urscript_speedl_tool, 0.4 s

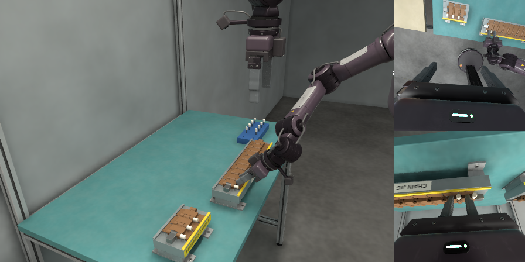R 137 602 926, -63 71 32, -46 0 -89, 27. L 138 203 679, 0 100 0, 40 0 92, 110. Base. Camera 684, -1 41 91, 100 3 0

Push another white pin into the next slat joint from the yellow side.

speedl(in_tool([-0.049, -0.043, -0.060, 0.01, 0.03, -0.22]), a=5) # right
rq_move(192) # right
speedl(in_tool([-0.001, 0.000, 0.000, 0.00, 0.00, 0.00]), a=5) # left
rq_move(0) # left
set_base([0.000, 0.000, 0.000])
